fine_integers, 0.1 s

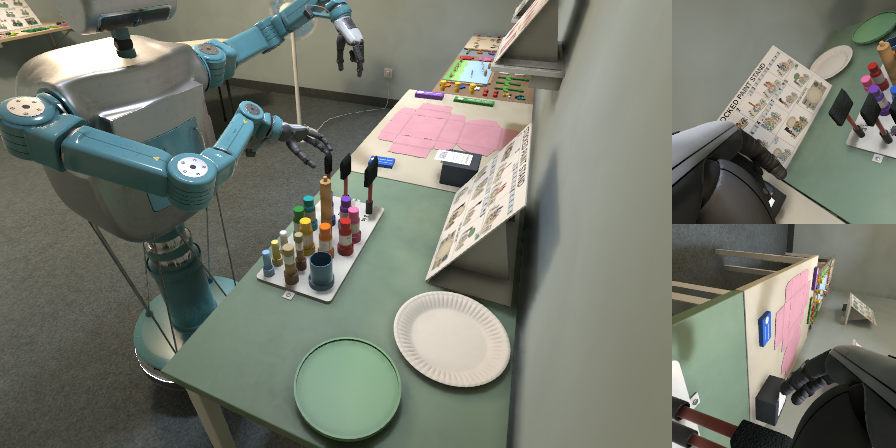R 430 255 922, 80 3 -59, -3 100 1, 78, tips 15 2 124, 21 95 126, 4 95 125. L 418 485 1104, 0 0 -100, -92 39 0, 45, tips 15 -6 125, 16 -88 126, 6 -43 74. Base. Camera 913 -585 1419, -36 71 -61, 89 45 -1
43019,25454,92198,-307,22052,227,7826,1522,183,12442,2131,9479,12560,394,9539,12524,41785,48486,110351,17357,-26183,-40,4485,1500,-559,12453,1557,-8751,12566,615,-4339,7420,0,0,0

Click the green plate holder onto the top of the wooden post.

43185,24527,95731,288,22566,443,5746,1522,1383,12442,2131,8379,12560,394,8339,12524,41784,48486,110355,17358,-26184,-39,4455,1514,-484,12447,1558,-8679,12566,618,-4350,7374,7,-6,0
